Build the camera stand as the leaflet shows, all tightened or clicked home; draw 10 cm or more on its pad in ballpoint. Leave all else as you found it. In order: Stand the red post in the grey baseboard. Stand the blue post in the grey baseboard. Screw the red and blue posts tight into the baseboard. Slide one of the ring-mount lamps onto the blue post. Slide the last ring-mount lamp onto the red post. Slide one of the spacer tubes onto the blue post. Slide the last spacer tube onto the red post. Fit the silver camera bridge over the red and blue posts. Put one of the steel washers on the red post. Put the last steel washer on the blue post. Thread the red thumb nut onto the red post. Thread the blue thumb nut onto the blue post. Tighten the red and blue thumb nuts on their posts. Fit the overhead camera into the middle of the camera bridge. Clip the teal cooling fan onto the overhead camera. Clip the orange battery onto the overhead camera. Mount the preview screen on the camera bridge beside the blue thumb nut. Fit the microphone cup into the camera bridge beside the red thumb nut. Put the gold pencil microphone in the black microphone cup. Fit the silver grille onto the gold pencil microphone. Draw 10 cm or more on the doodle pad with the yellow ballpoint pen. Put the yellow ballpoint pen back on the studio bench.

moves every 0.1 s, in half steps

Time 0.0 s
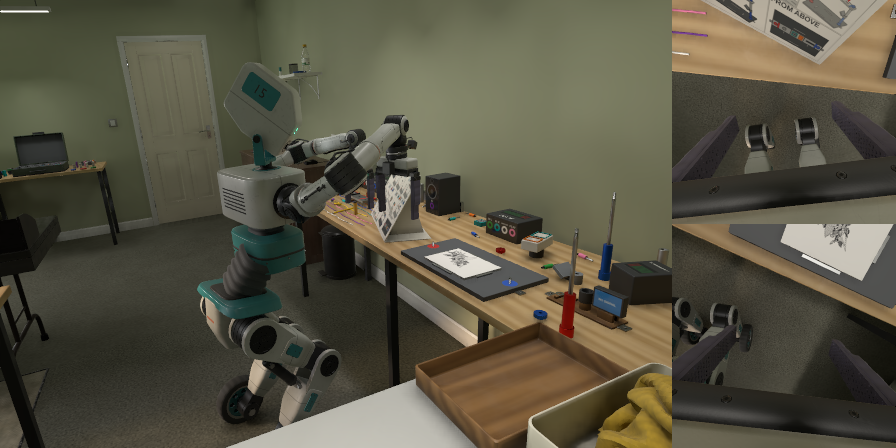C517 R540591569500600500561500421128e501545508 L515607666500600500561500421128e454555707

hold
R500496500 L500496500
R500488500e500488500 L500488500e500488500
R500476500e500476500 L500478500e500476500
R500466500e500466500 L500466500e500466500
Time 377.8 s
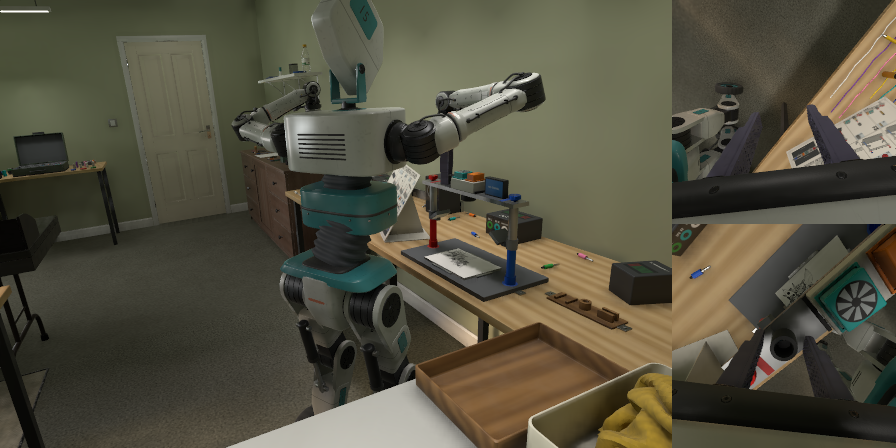C517 R588577611499600500455500411054e622506544 L475560691500600500538500593063e411523665

R500456500 L515524532506512501500
R506440495 L524538550511520501500
R516434485 L530548563515526503500
R533436468 L536554571517530505500
R551448449 L539556574518530503500
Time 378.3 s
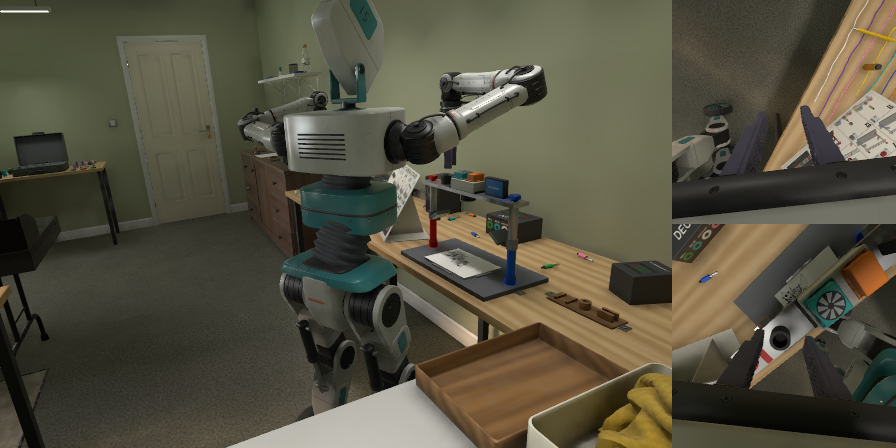C517 R592562607500600500455500411054e622502538 L482571705499599511555492583046e416525669

R564472433e510510420 L537558575518530503500
R573492424e510522413 L537556575517530505500
R576500422e507532413 L537556575518530506500
R576502422e501536418 L537556575519530508500
R576500422e496536421 L537556575517530509500
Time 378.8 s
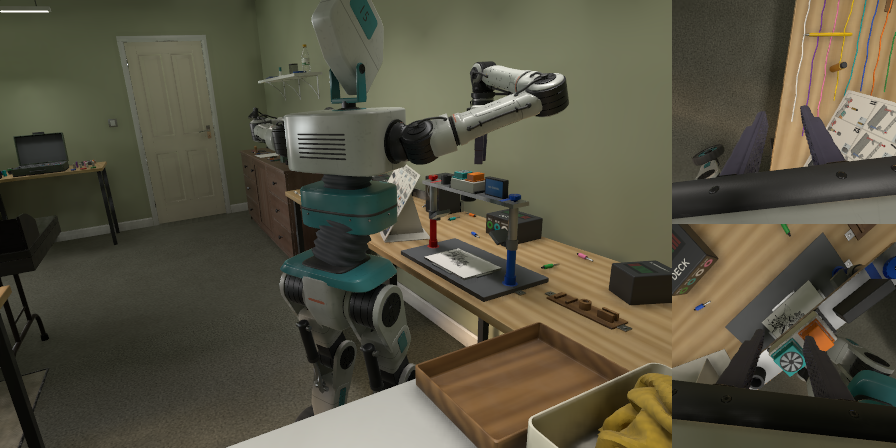C517 R611558587499600501455500411054e624509515 L492587725498597526577485562046e426528674

R575500425 L537556575517530509500
R574502426 L538556577519528511500
R568506431 L535556577519528511500e551516516
R553510448 L537556575517528512500e554514513
R535510464 L537554575517528512500
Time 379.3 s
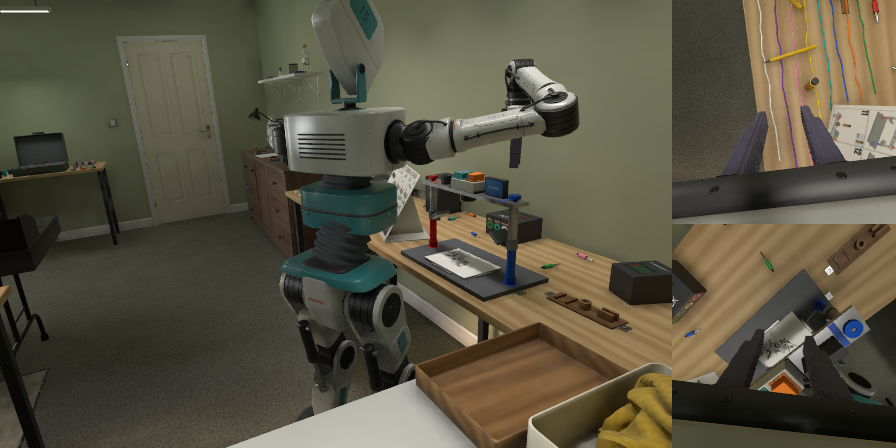C517 R629559568499600501455500411054e621518498 L502603746497591541592487537046e440532679

R519508482 L538556577518528513500
L537556575517528515500
L535552572517526515500
L532546566517522515500
L526536551513518513500
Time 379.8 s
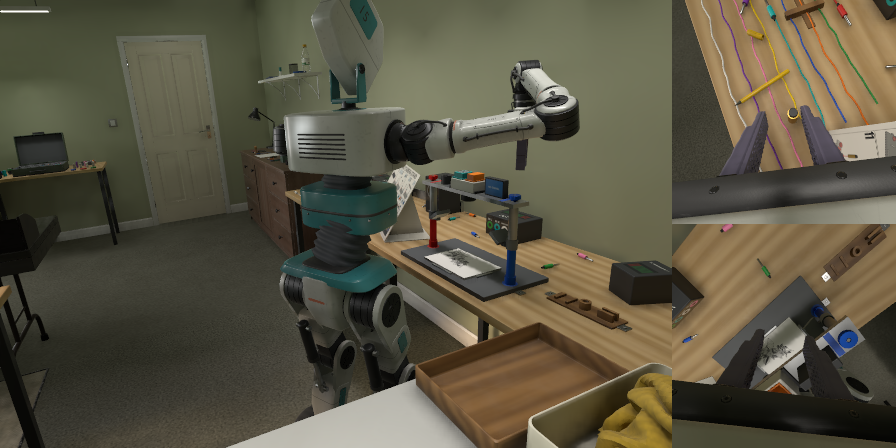C517 R632560566499600500455500411054e621519496 L511617765496584554599497512046e460540680

L519524536509512508500
L511510520
L504504505503502500500
hold
hold
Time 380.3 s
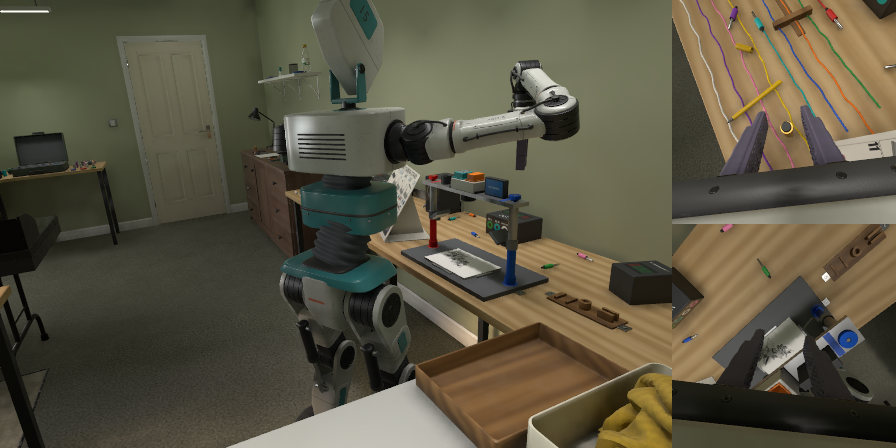C517 R632560566500600500455500411054e621519497 L514621770496581558600500506046e466544679

L498520501
L500544500
L502558499
L500558500
L500548500
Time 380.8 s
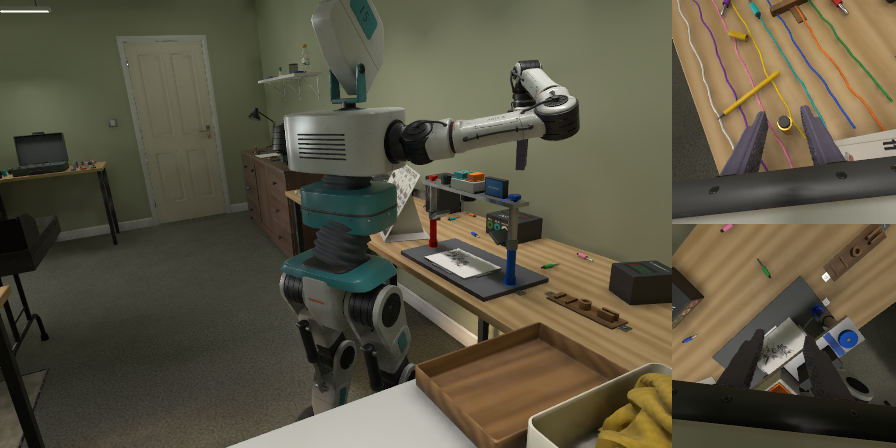C517 R632560566500600500455500411054e621519497 L514632770496581558600500506046e471550677

L500534500
L500516500
hold
hold
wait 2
L500500500499500498460
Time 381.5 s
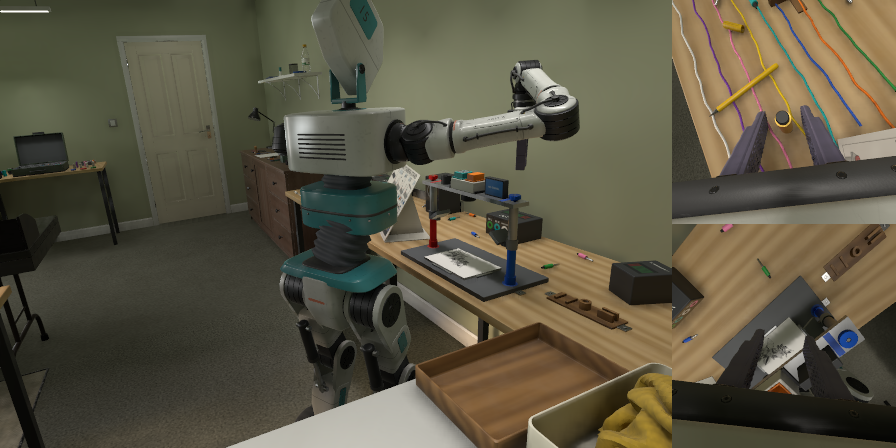C517 R632560566499600500455500411054e621519497 L514636770496581558600500506046e473553676

L500500500499500498460
L499500498500500500460
L500500500500500500460
L500500500500500500480
hold
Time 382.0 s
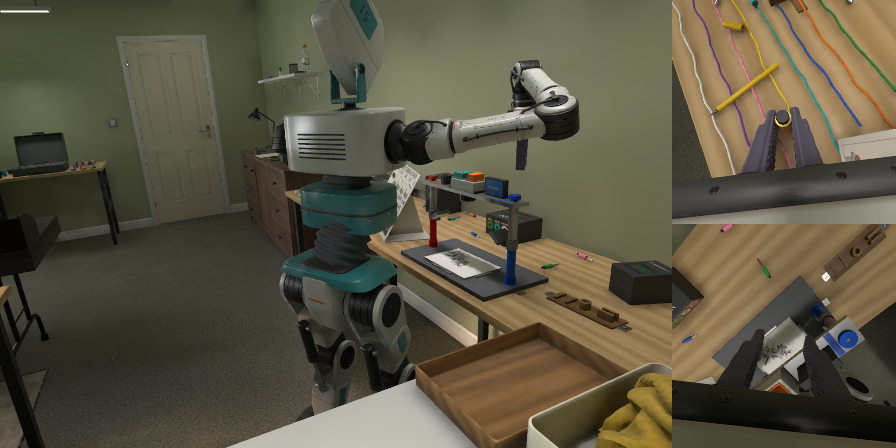C517 R632560566499600500455500411054e621519497 L514636770497582558600499506018e473553676

hold
hold
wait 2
L500478500
L502456499
L509438485500504500500
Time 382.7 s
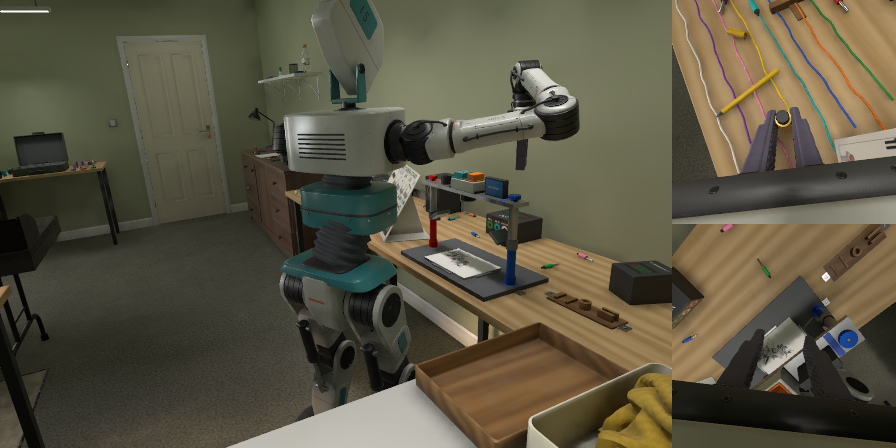C517 R632560566499600500455500411054e621519497 L514630769497582558600500506018e470550678

L515430468498508501500
L521422455496512501500
L524416447496514501500
L528414442496514501500
L528414442494516502500
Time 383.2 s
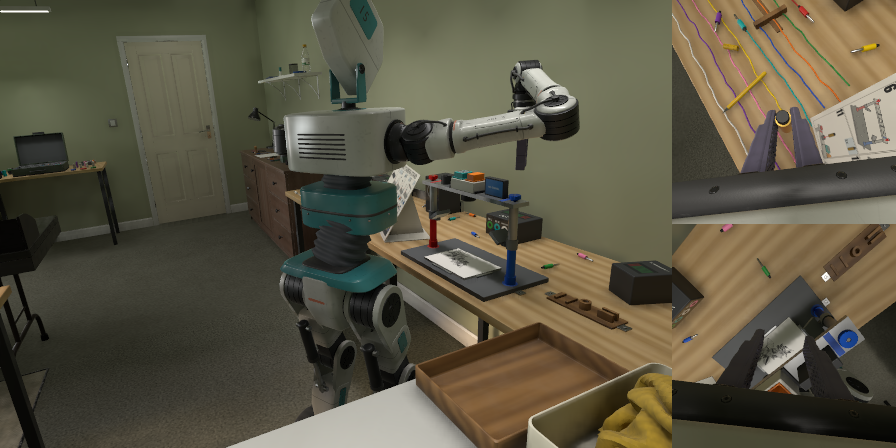C517 R632560566499600500455500411054e621519497 L521608756503583556600500493018e456536681

L528414442494516502500
L531414442496516501500
L531414442496514501500
L528414442496514501500
L528414442497516500500
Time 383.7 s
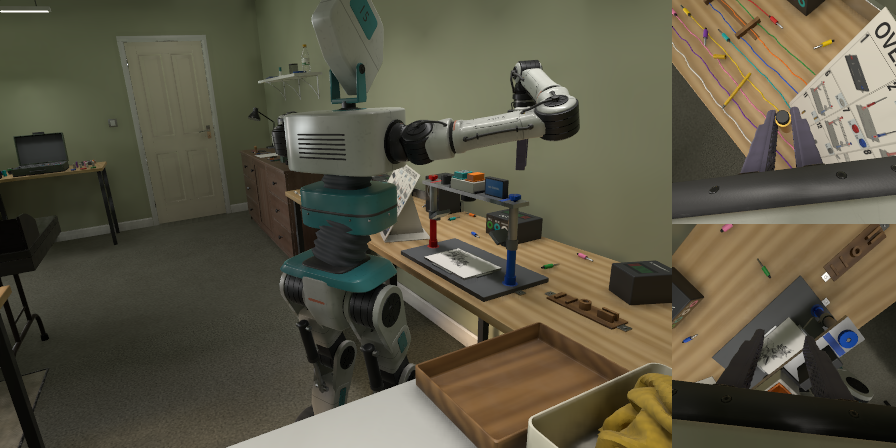C517 R632560566499600500455500411054e621519497 L528584740511585552598501479018e450526680

L529416441497516500500
L531416442497516500500
L531418442498516501500e508458494
L531428437498514501500
L534442430497514500500
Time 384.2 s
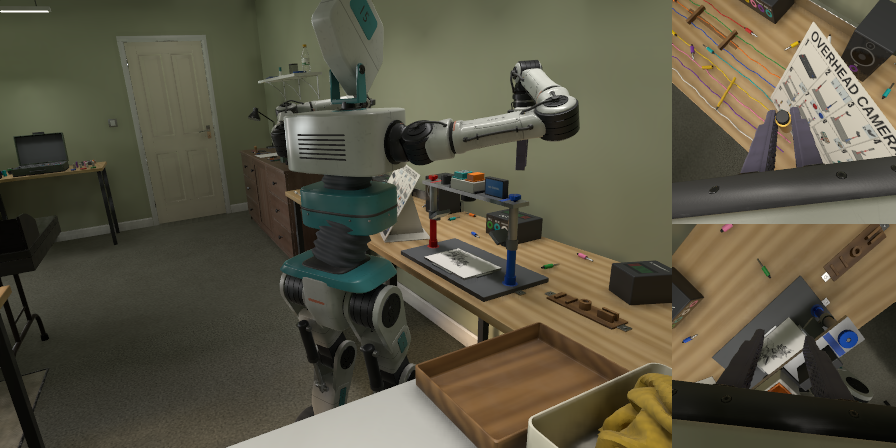C517 R632560566499600500455500411054e621520497 L536563723518585549594500465018e450516679

L539458423497516500500
L542472415497516500500
L544488408500516500500
L545496405500516500500
L546500404499516498500
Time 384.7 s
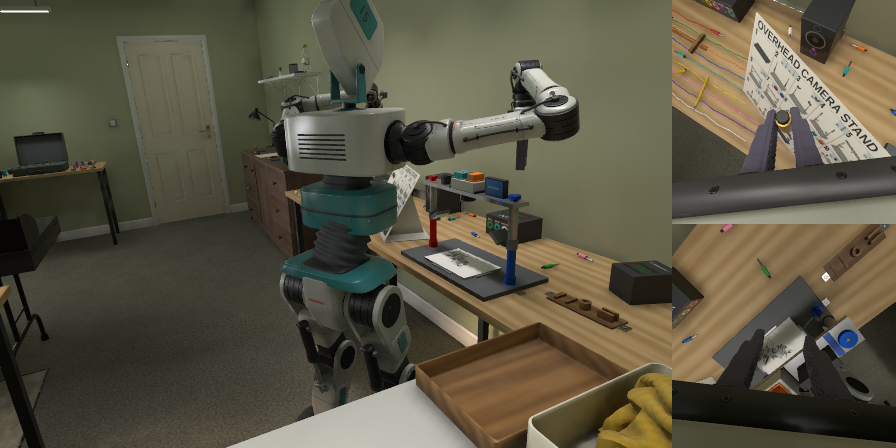C517 R632560566500600500455500411054e621520497 L548557699525586545587500451018e456511678

L548500403499516498500
L547500401499516498500
L547500401499514498500e548480490
L545500403500514500500
L545500403502516499500
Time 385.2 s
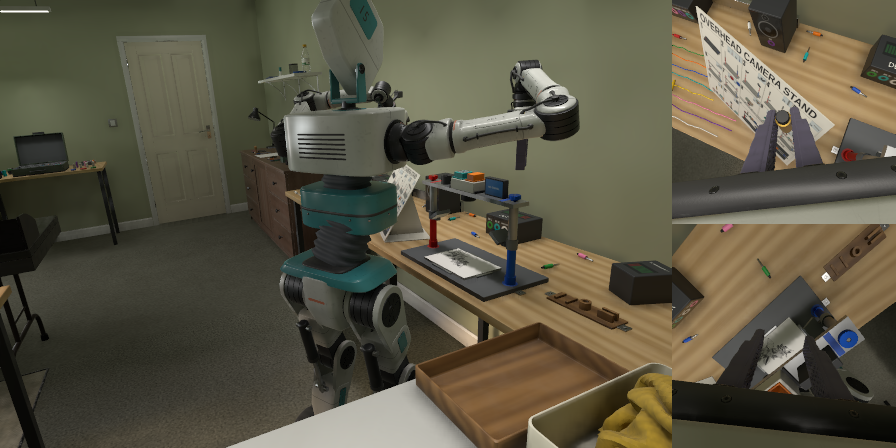C517 R632560566500600500455500411054e621519497 L561558672532585541579500439018e470507676

L546500404500516497500
L546500404500516497500
L547498401502516499500
L547498401502516499500
L547500401500516497500
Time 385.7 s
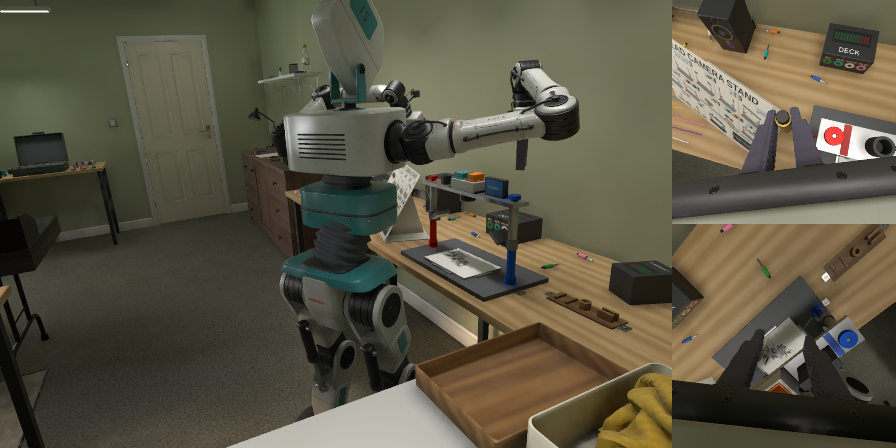C517 R632560566500600500455500411054e621519497 L573557645539584537570500428018e488503669

L546500404502516496500
L546498404502516496500
L545498403503516498500
L545500405503514498500
L541500414502514496500
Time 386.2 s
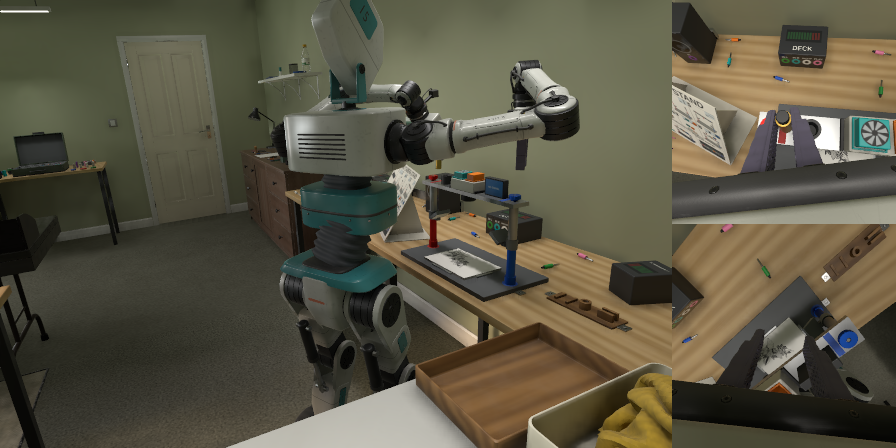C517 R632560566500600500455500411054e621519497 L586558618546582534559500419018e506501655

L528506439500512497500
L515512468500508497500
L507510487
hold
hold
hold
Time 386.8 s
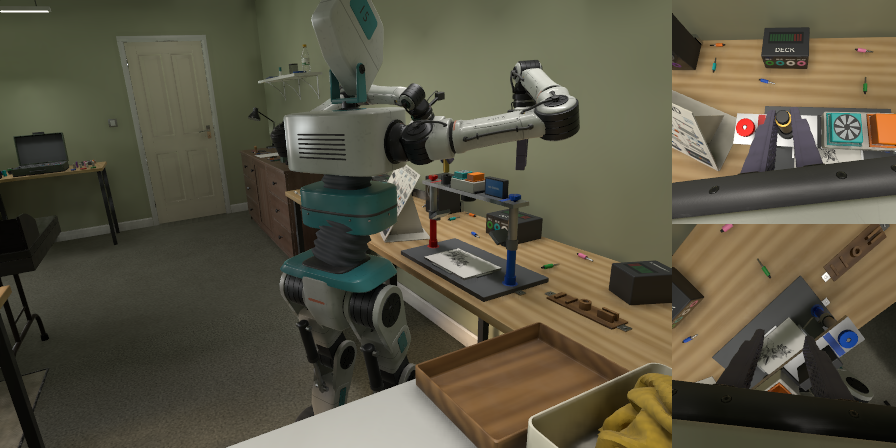C517 R632560566499600500455500411054e621519497 L589559612549581531555500416018e511501650

L498502501
L498506501
L498510501
L500510500501500502500
L500510500
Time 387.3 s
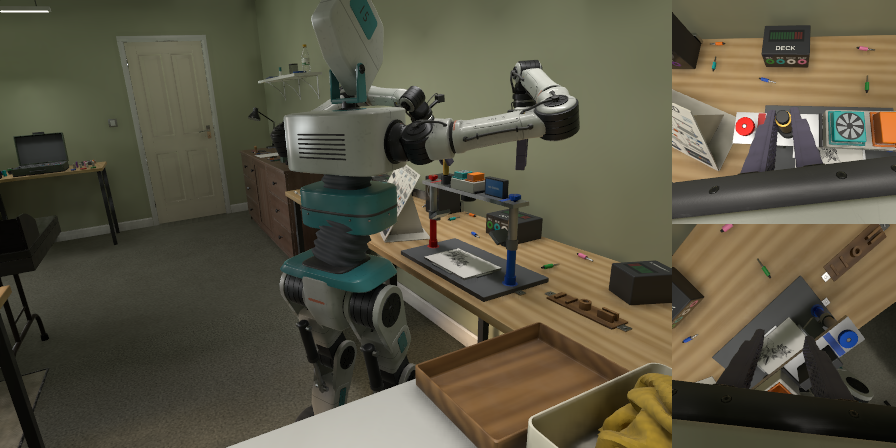C517 R632560566499600500455500411054e621519497 L589561612548582532555500416018e511502650

L500510500
L500510500
L500510500
L500510500
L500510500
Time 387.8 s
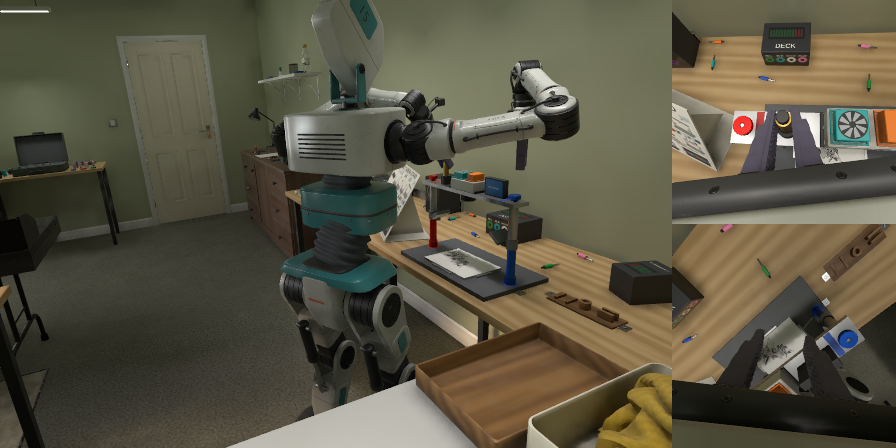C517 R632560566499600500455500411054e621519497 L589564612548582532555500416018e511503650

L500510500
L500508500
L499508498
L499510498
L500510500
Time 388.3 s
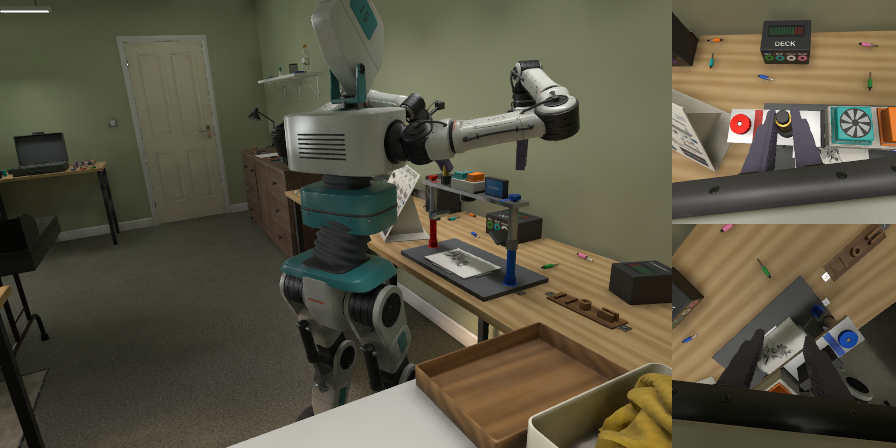C517 R632560566499600500455500411054e621519497 L589567612548582532555500416018e512504650

L500510500
L500510500
L500510500
L500500500
hold
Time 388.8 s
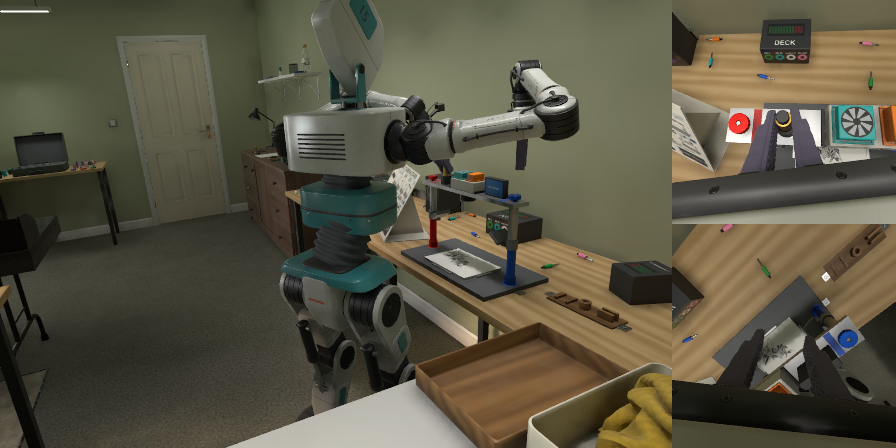C517 R632560566500600500455500411054e621519497 L589568612548581532555500416018e512505650

hold
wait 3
L500500500500500500521
hold
hold
hold
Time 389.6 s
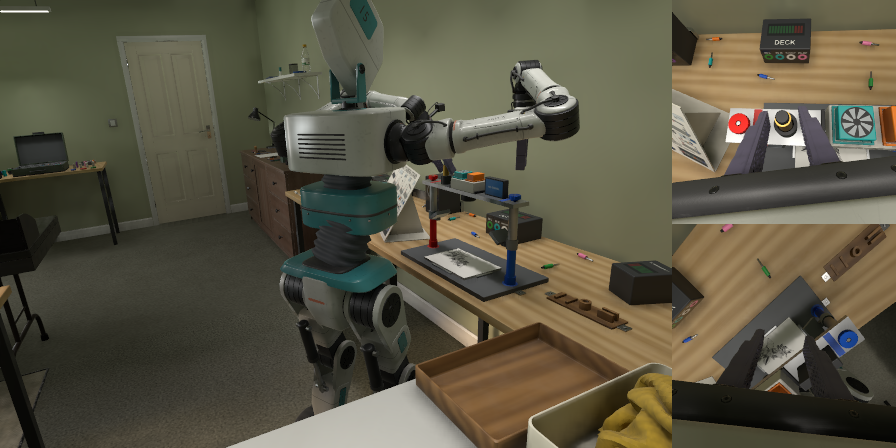C517 R632560566499600500455500411054e621519497 L589568612548582532555500416040e512505650

hold
hold
R516514498500496497503 L500480500
R536528494502492493500 L498460501
R557544491501488489500 L495448504
R571556489502484486500 L491446507497498500500
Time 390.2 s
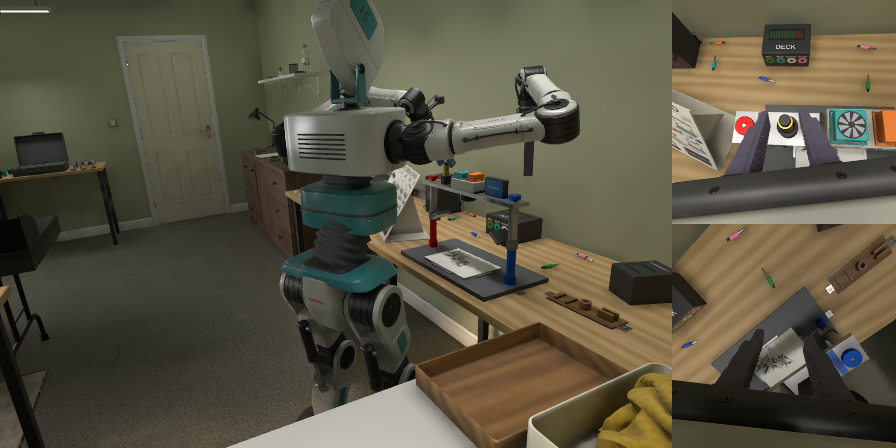C517 R639566565504600501460502408057e620522495 L588561612548582532555500416039e511502650

R578564489503482485500 L467460523494496502500
R581566486503482482500 L444480539491492505500
R582564488502482480500 L426492551489490506500
R582564488501482482500 L418496558488490507500
R582566488501482482500 L417498559486488508500
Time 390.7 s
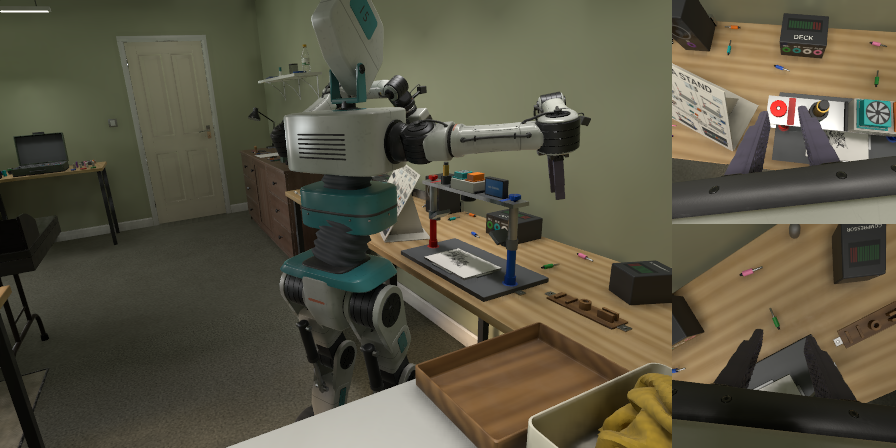C517 R659582562517598504475508403057e619528490 L575555621544585528560496420039e496501662

R585564488499482480500 L415498560487488510500
R584564487499482480500 L415498560487488510500
R582564488499482480500 L414500559487488510500
R582564488499482480500 L414502559487486510500
R584564490498482481500 L417500559489486509500
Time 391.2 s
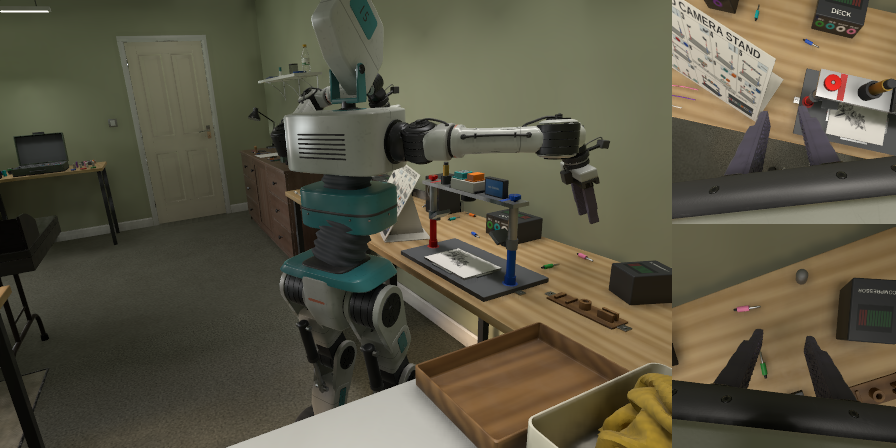C517 R684602558534594508496510401057e619530491 L550554639534592521570491429039e472506675

R584564490498482481500 L415502560490488510500
R584564490497482480500 L415502560489488512500
R582564488497482480500 L414502559489486512500
R582562491497484480500e519504543 L417502559490486510500e409516498
R579560490497486480500 L417502559490486510500e413518493
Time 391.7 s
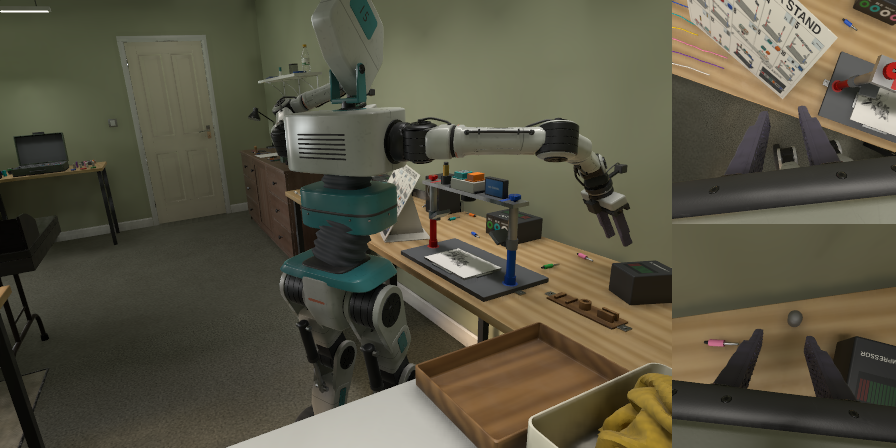C517 R704618554547588511512506401057e623532500 L528554654524596515578490438039e446512678

R575552491496486483500 L414500559490486510500e422522488
R557544491497488487500 L414502559492488512500e425524486
R540528496498492488500 L417504559492488512500e432520482
R520514499 L417508559492486512500
R507504502 L415510560492486512500
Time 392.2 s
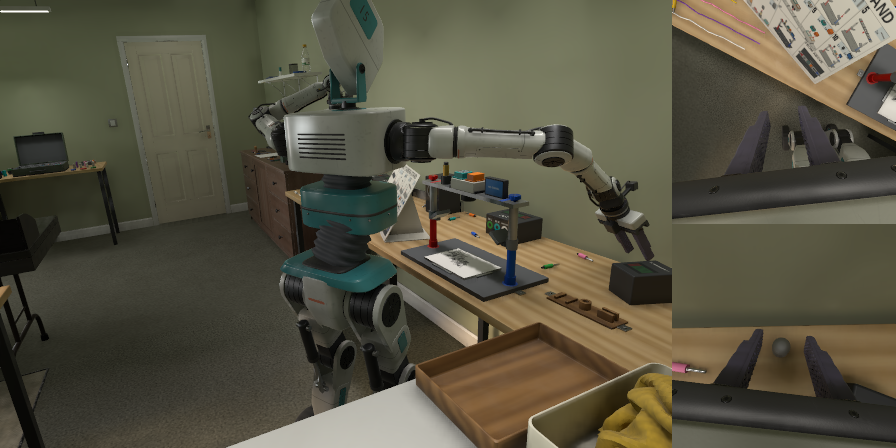C517 R720630552556582513523500403057e626537509 L503555672513599508586493449039e426519673

L415512560493486511500
L415514557493486511500
L420516554493486511500
L427514550493488511500
L443510541496492508500
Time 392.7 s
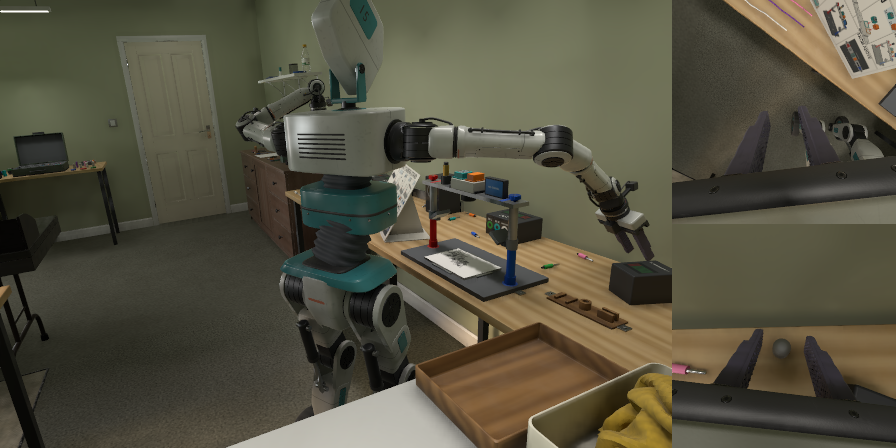C517 R720630552557581514523500403057e626537510 L481559687503600501592497461039e413524667

L461508528498494507500
L480504513
hold
hold
hold
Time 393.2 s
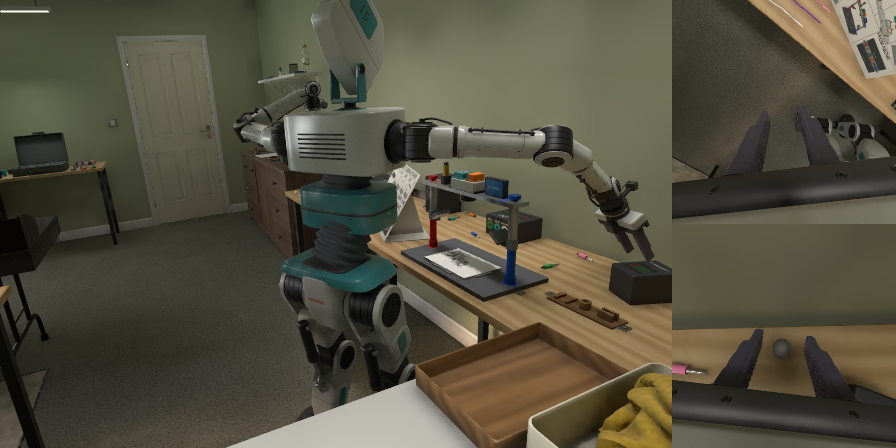C517 R720630552557581513523500403057e626537510 L475560691500600500593500463039e412525666

R503518500
R506538501
R504548502
R501548502
R499540498
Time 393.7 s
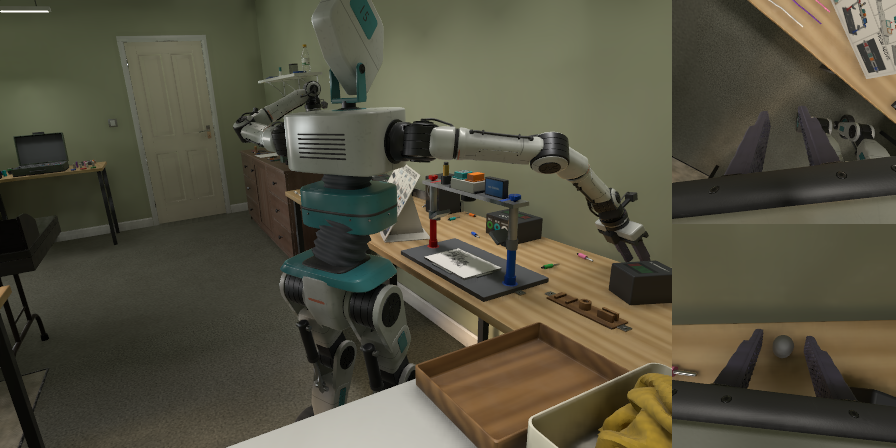C517 R721639553556581514523500403057e627543515 L475560690500600500593500463039e412525666

R500528497
R500514500
R500504500
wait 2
R500500500500500500460
R500500500500500500460
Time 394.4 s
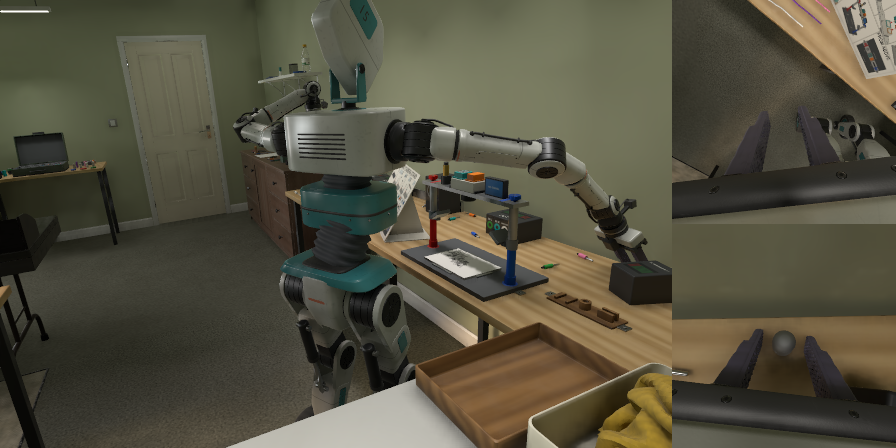C517 R721643552557581514523500403057e626545517 L475560690500600500593500463039e412525666

R500500500500500500460
R500500500500500500460
R500500500500500500469
hold
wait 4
R500478500
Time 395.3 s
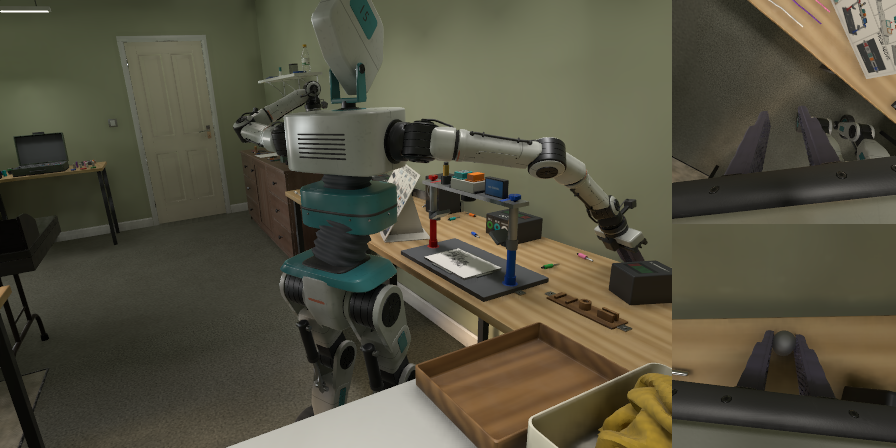C517 R721643552557581514523500403029e626545517 L475560690500600500593500463039e412525666

R498454501
R487436506
R472426512
R460416517
R453408522
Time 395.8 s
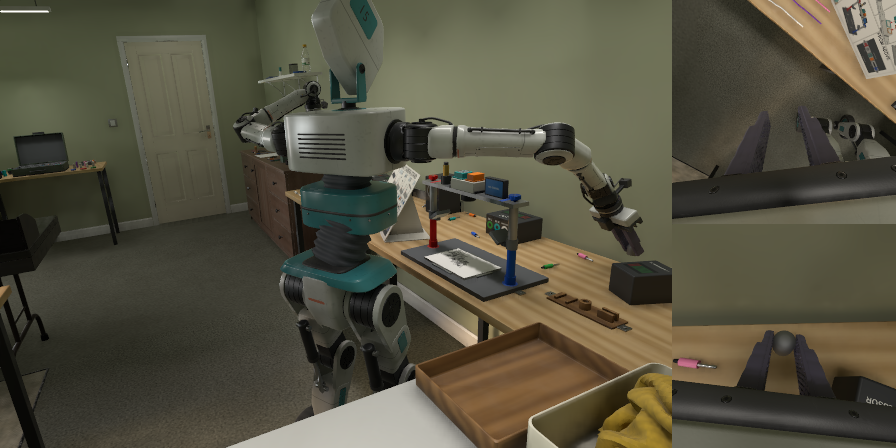C517 R715625555557581513523500403029e625534505 L475560690500600500593500463039e412525666

R452406523
R452406523
R452408523
R450408524
R450408524
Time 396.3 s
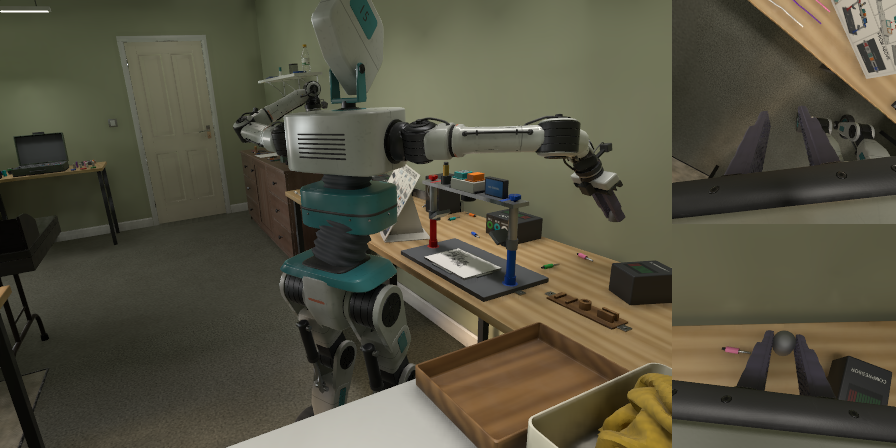C517 R703602560557581514523500403029e620530492 L475560690500600500593500463039e412525666

R452408523
R452408523
R450408524
R449412526
R447418532
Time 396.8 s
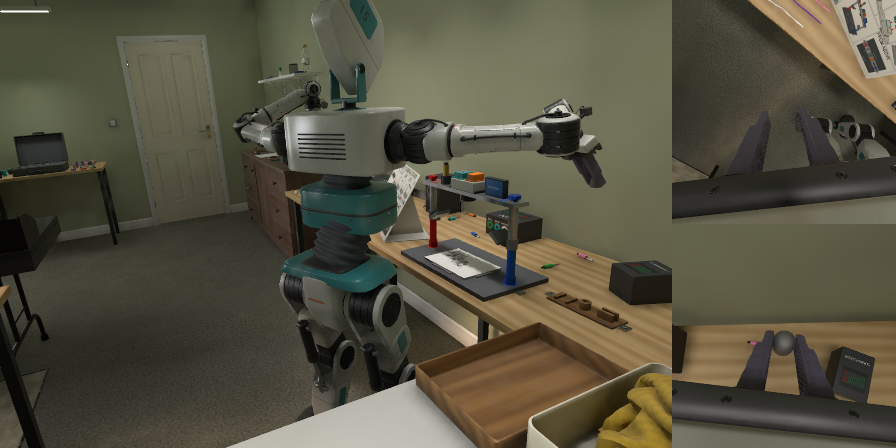C517 R689574567557581514523500403029e619528490 L475560690500600500593500463039e412525666

R443432541
R439448549
R434464558
R428478567e517468550
R425488573e516464556
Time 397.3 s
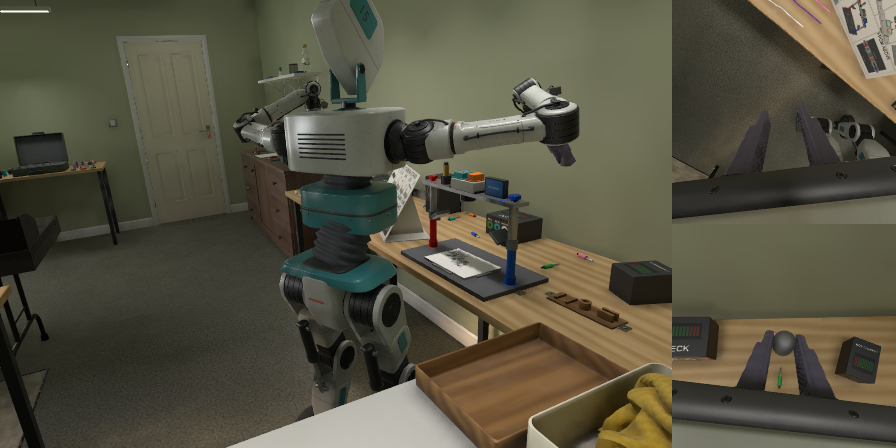C517 R671561581557581513523500403029e622521500 L475560690500600500593500463039e412525666

R423490574
R422492575
R421494574e507458576
R419494565
R416490555
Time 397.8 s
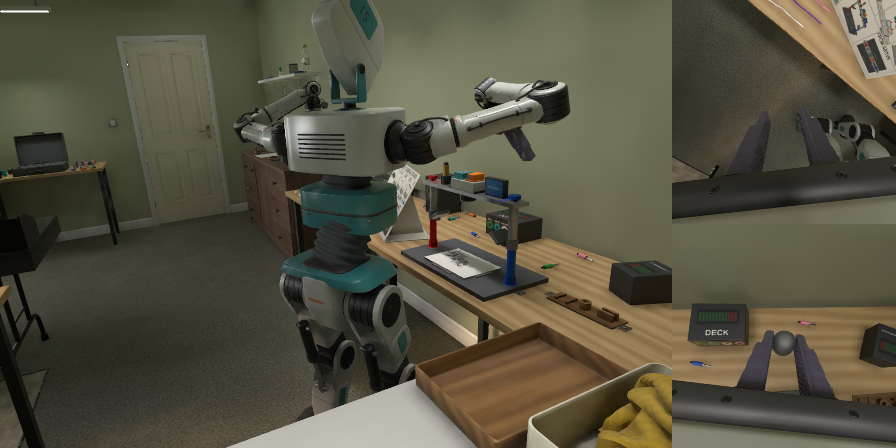C517 R649558601557581513523500403029e625511519 L475560691500600500593500463039e412525666

R408492542
R402494532
R398492520
R396492514e482464558
R393492511e469442558
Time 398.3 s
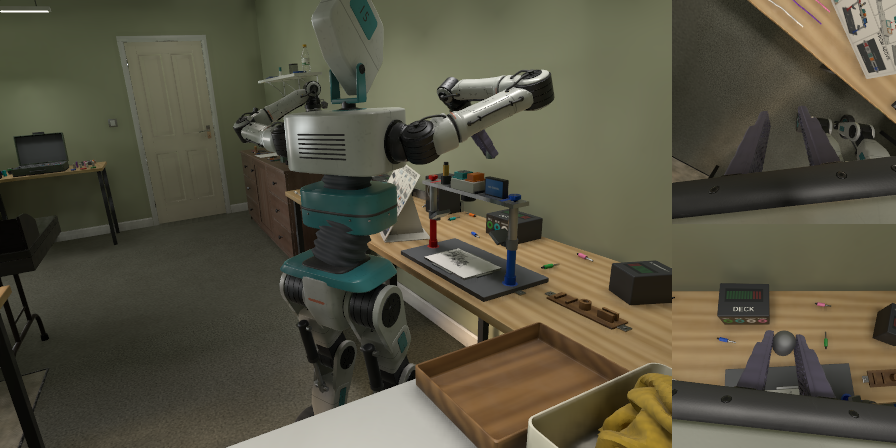C517 R622556609557581514523500403029e623503536 L475560690500600500593500463039e412525666

R393492511e458430556
R395492510e450428556
R404494508e447442555
R425494506
R449496507
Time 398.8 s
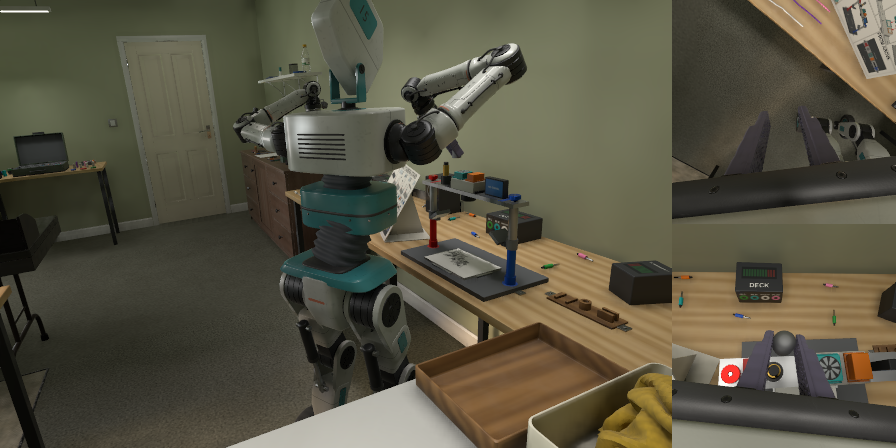C517 R598554611557581513523500403029e610487550 L475560690500600500593500463039e412525666

R477498503
R493500501
hold
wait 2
R497502500
R493502498
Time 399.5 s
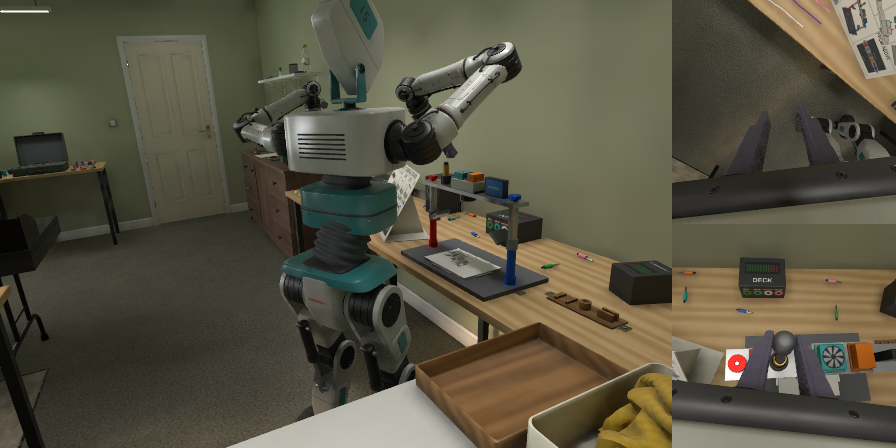C517 R592554612556581514523500403029e609486553 L475560690500600500593500463039e412525666

R490502497
R489502499
R490504500
R492504499
R490504497
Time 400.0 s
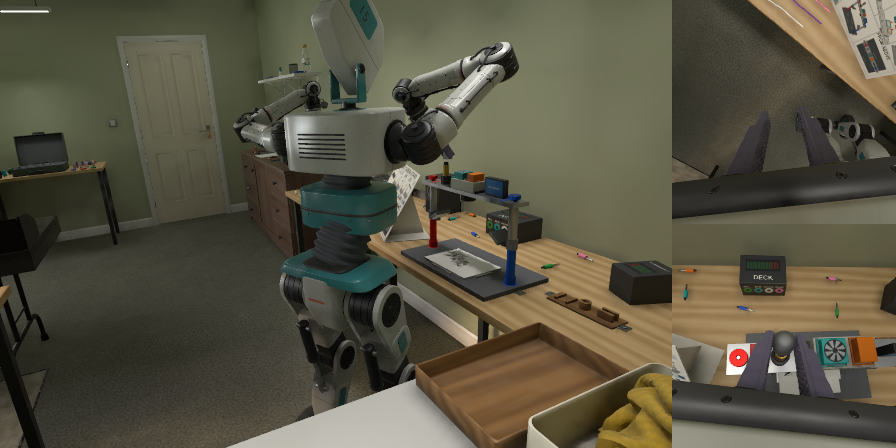C517 R590555611557581514523500403029e608486554 L475560690500600500593500463039e412525666

R492506499
R494508499
R499510498
R500510500
R500510500
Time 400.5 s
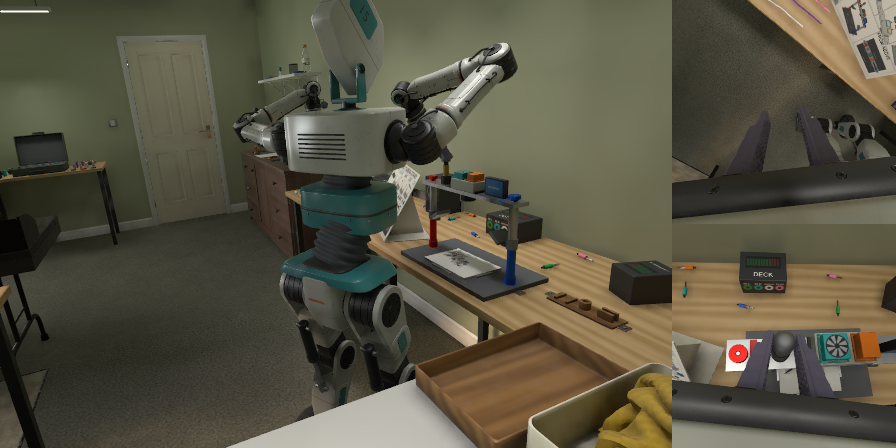C517 R589557611557581514523500403029e608486556 L475560690500600500593500463039e412525666

R500510500
R500510500
R500510500
R500510500
R500510500
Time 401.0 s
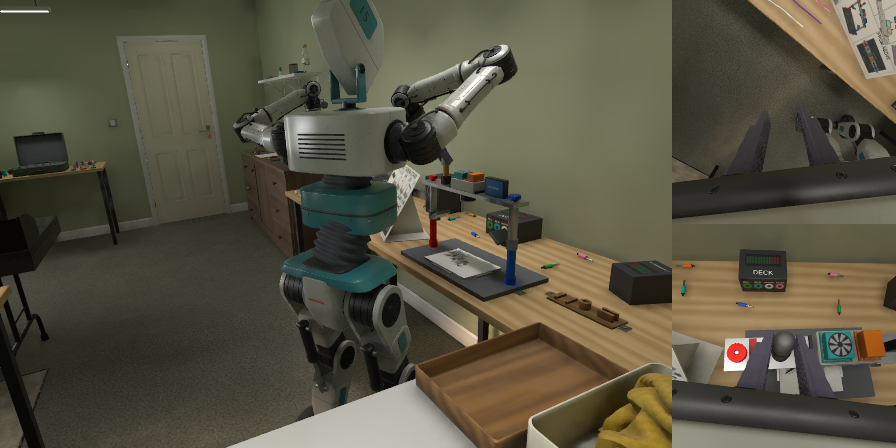C517 R589559611557581514523500403029e608487557 L475560690500600500593500463039e412525666

R500512500
R500500500
hold
hold
hold
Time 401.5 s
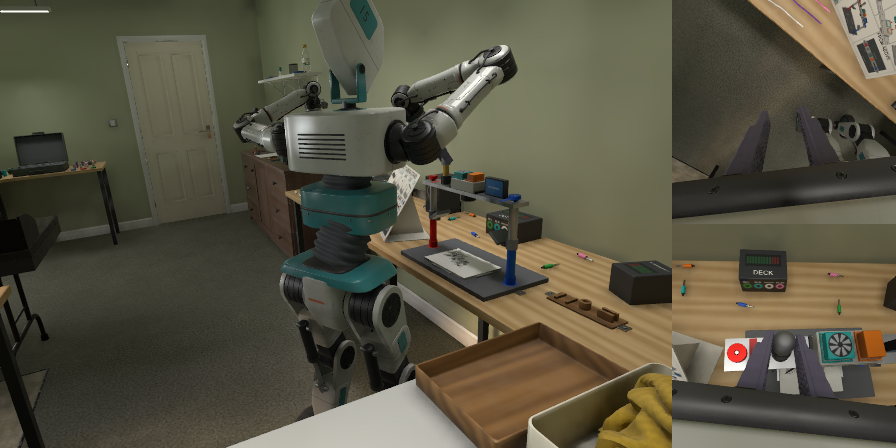C517 R589559611557581514523500403029e608487557 L475560691500600500593500463039e412525666

hold
hold
R500506500
R500512500
R500518500
R500522500
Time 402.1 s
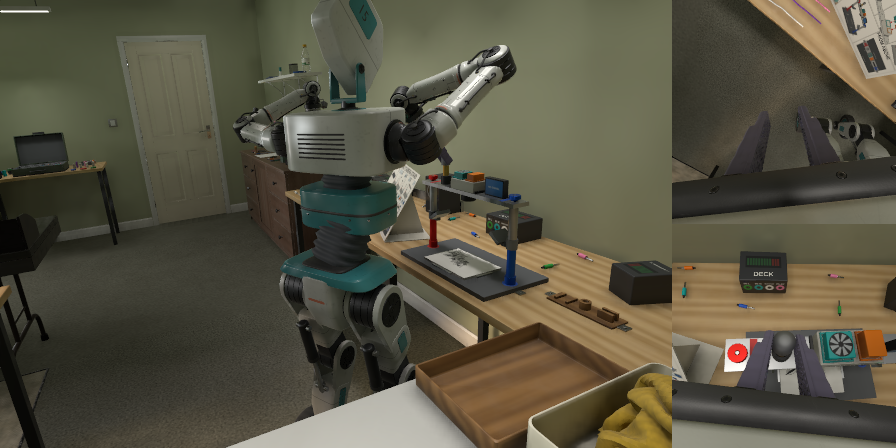C517 R589560611558580514523501403029e608488557 L475560690500600500593500463039e412525666

R502524499497500502500
hold
hold
R503512500498500504521
R503504500
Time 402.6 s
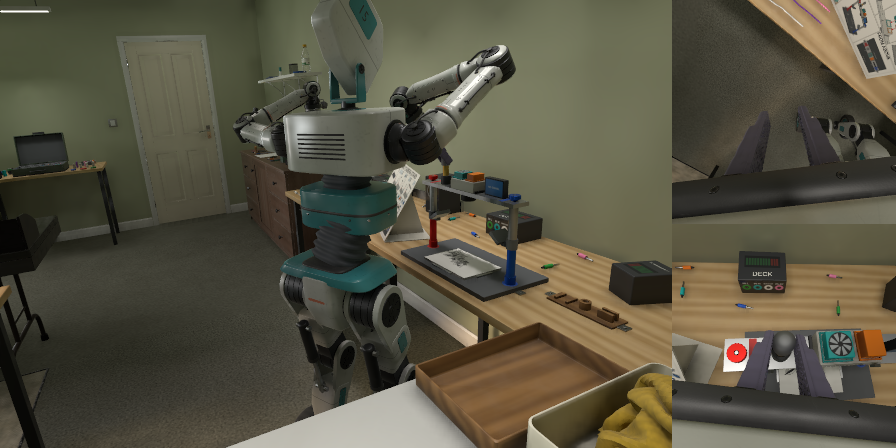C517 R589560611558581513523500403029e608488558 L475560690500600500593500463039e412525666

R502502499
R500502500
hold
hold
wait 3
R500480500
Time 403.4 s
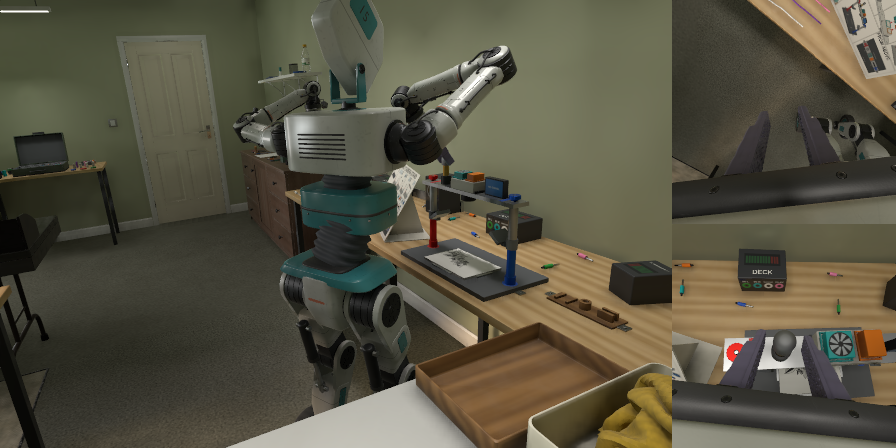C517 R589560611557581513523500403050e608488557 L475560690500600500593500463039e412525666

R502458499e490472477
R503450495500500503500e486462463
R507454489497500510500e498476456
R518470475495500519500
R528486462494500528500
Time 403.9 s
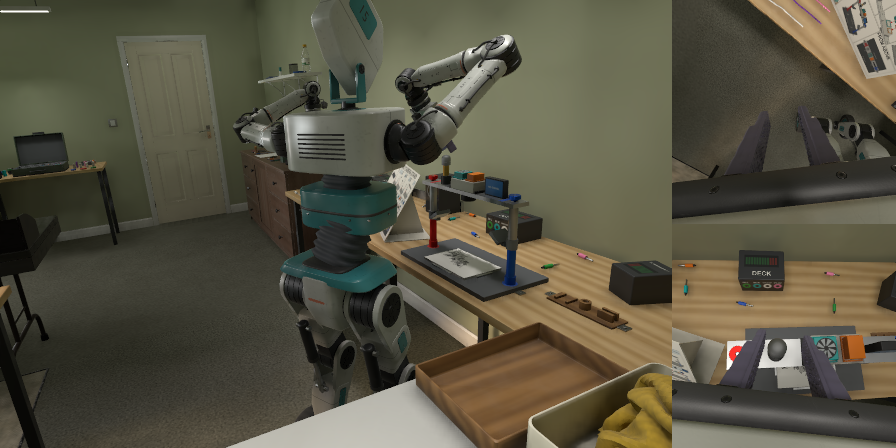C517 R590549608550586512523500403050e609483547 L475560691500600500593500463039e412525666

R532496454493500533500
R533496451492500535500
R533496451491500533500
R532496454491500533500
R531494455491502533500
